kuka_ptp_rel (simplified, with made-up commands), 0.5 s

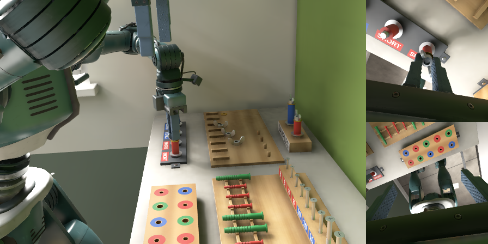R joints 113 20 -68 97 -62 115 -92, 349 -50 1229, 0 0 -100, 0 -100 0, 110. L joints 56 79 -66 140 79 -89 -89, 286 281 925, 0 0 -100, 51 -86 0, 17. Torso joints 402. Base. Camera 512 -681 1333, -19 92 -36, 98 18 -7

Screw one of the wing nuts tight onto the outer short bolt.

L: PTP_REL {A1 -0.48, A2 0.28, A3 0.41, A4 -0.01, A5 0.17, A6 0.49, A7 -60.55}
L: GRIP(12.2)
